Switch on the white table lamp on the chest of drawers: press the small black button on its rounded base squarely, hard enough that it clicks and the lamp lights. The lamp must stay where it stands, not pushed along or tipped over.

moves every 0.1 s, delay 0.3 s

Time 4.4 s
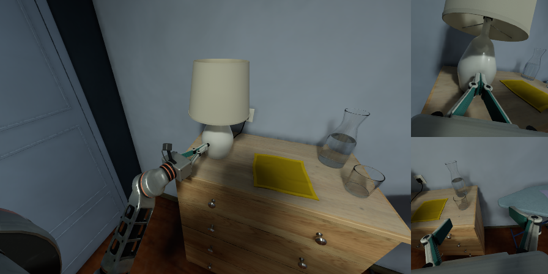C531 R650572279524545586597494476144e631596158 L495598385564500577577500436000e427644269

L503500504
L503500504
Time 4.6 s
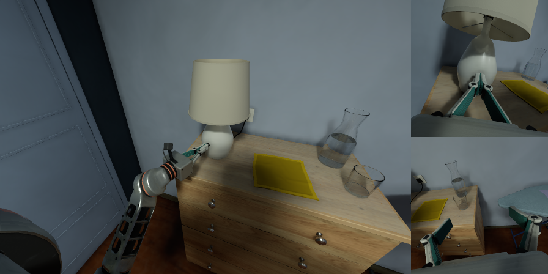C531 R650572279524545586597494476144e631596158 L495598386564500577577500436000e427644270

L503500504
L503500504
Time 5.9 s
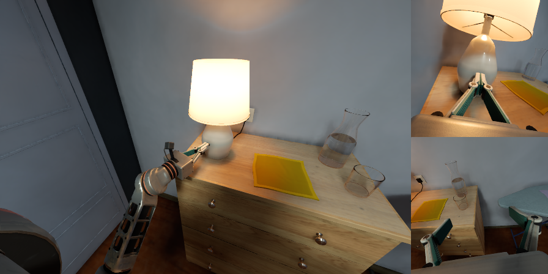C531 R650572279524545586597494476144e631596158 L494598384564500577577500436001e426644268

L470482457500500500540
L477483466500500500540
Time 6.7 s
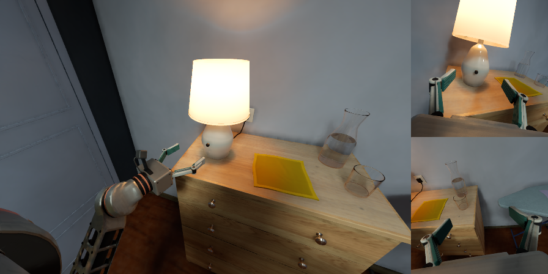C531 R650572279524545586597494476144e631596158 L480591365564500577577500436138e415644253

hold
L500500500
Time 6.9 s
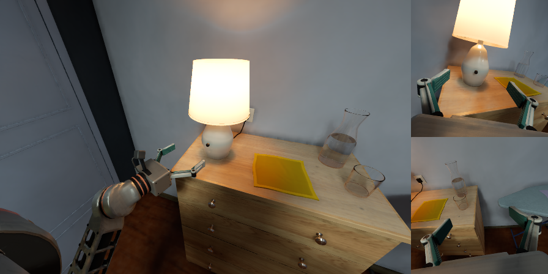C531 R650572279524545586597494476144e631596158 L480591364564500577577500436144e415644253

hold
hold
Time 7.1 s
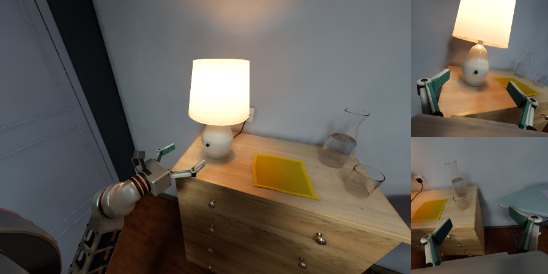C531 R650572279524545586597494476144e631596158 L480591364564500577577500436144e415644253

hold
hold
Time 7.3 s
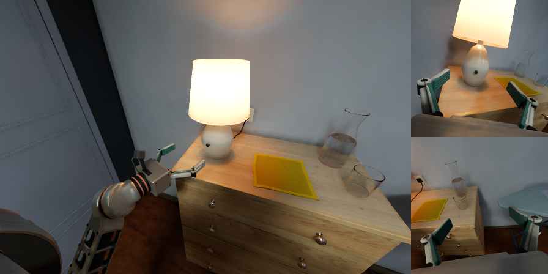C531 R650572279524545586597494476144e631596158 L480591364564500577577500436144e415644253

hold
hold
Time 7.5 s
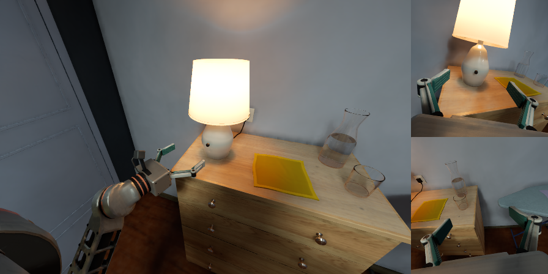C531 R650572279524545586597494476144e631596158 L480591364564500577577500436144e415644253

hold
hold
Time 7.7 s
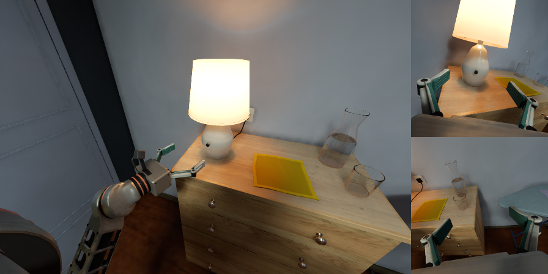C531 R650572279524545586597494476144e631596158 L480591364564500577577500436144e415644253

done
